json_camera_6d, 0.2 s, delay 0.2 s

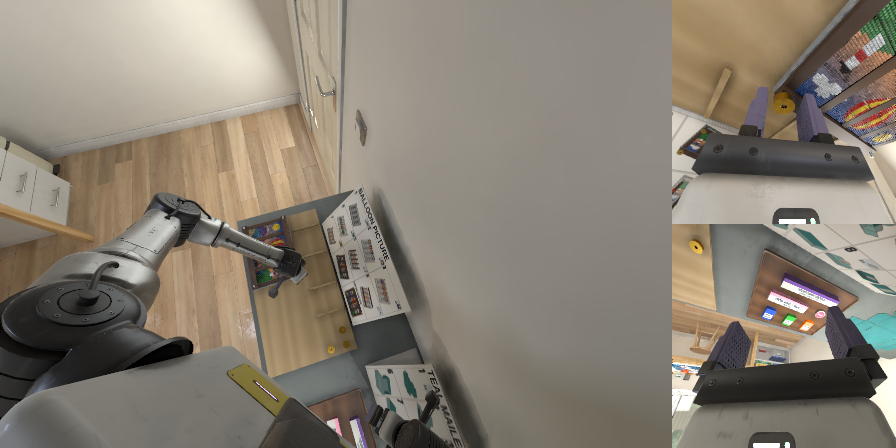R 128 488 582, -17 48 86, 79 59 -17, 94. L -149 183 915, 0 36 93, -71 -66 26, 37. Base. Camera 1797, 0 -36 -93
{"right": {"position": [0.128, 0.488, 0.582], "rotation": [0.587, -0.654, 0.478, 0.791, 0.589, -0.166], "gripper": 0.094}, "left": {"position": [-0.149, 0.183, 0.915], "rotation": [-0.706, 0.660, -0.257, -0.709, -0.658, 0.255], "gripper": 0.037}, "base": [0.000, 0.000, 0.000]}

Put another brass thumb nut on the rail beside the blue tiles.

{"right": {"position": [0.128, 0.488, 0.582], "rotation": [0.587, -0.654, 0.478, 0.791, 0.589, -0.166], "gripper": 0.094}, "left": {"position": [-0.144, 0.184, 0.886], "rotation": [-0.608, 0.740, -0.288, -0.794, -0.567, 0.220], "gripper": 0.038}, "base": [0.000, 0.000, 0.000]}
